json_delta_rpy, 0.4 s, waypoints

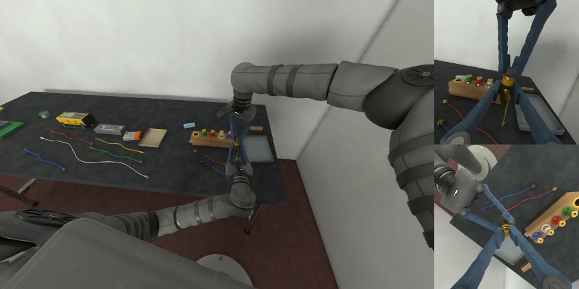R 559 77 197, 0 -1 -100, 43 90 -1, 12. L 554 75 148, 96 28 0, 28 -96 0, 23. Camera 97 24 628, 66 21 -72, 30 -95 0

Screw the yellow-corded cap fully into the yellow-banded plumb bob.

{"right": {"position": {"x": 0.7, "y": 0.4, "z": 0.0}, "rotation": {"roll": 0.7, "pitch": -0.1, "yaw": -54.4}, "grip": 0.00}, "left": {"position": {"x": -0.4, "y": -2.0, "z": 0.2}, "rotation": {"roll": 0.0, "pitch": 0.3, "yaw": 11.9}, "grip": 0.00}}
